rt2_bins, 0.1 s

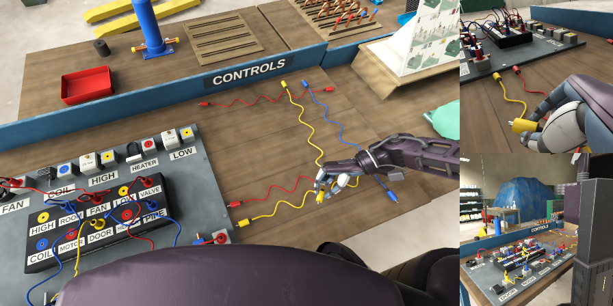R 281 -247 65, -60 34 -72, 49 87 0, 4, tips 13 28 104, 13 51 105, 6 37 57, -8 34 51, -18 33 46. Base. Head 0 62. Camera 115 -3 609, 47 0 -88, 0 -100 0

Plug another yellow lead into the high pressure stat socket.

0 128 128 143 128 128 128 255 128 128 128 128 128 128 128 128 126 128 128 128 128 128 127 128 128 128 128 128
